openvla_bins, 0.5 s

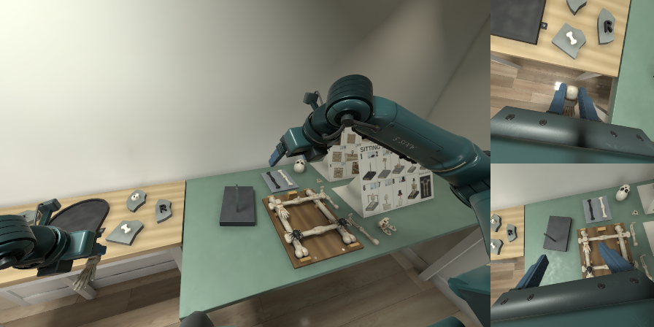R 122 -14 444, -19 39 90, 94 -18 28, 96. L -387 225 417, -11 52 84, 97 -12 20, 24. Base. Camera 570, 0 -84 -55

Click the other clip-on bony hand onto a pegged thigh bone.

128 128 128 128 128 128 222 128 128 128 128 127 127 0 130 116 128
